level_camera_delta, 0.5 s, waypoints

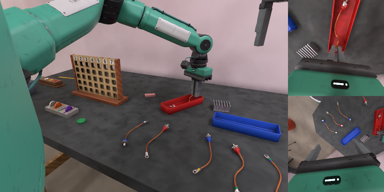R 280 52 345, 0 100 0, -43 0 90, 110. L 215 304 694, 0 100 0, -51 0 86, 9. Camera 349, -1 41 91, 100 3 0

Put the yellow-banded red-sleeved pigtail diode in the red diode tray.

R500500499500500500500 L504525502500500500492
